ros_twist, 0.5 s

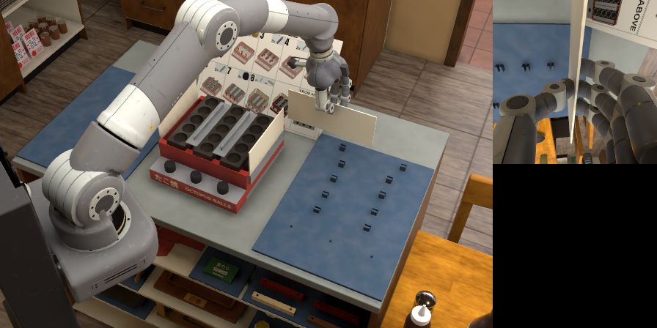R 796 143 1023, 21 -9 -97, 86 49 14, 0, tips 0 -11 175, 30 9 177, 0 9 177, -30 9 177. Base. Camera -112 -831 2146, 38 58 -72, 84 -55 -1

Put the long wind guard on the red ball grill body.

twist: {linear: {x: -0.153, y: 0.202, z: 0.052}, angular: {x: -0.03, y: 0.05, z: -0.03}}
gripper: {position: 0.000}
thumb: {thumb_x: 0.000, thumb_y: 0.000, thumb_z: 0.000}
index: {index_x: 0.000, index_y: 0.000, index_z: 0.000}
middle: {middle_x: 0.000, middle_y: 0.000, middle_z: 0.000}
ring: {ring_x: 0.000, ring_y: 0.000, ring_z: 0.000}
cmd_vel: {linear: {x: 0.000, y: 0.000}, angular: {z: 0.000}}
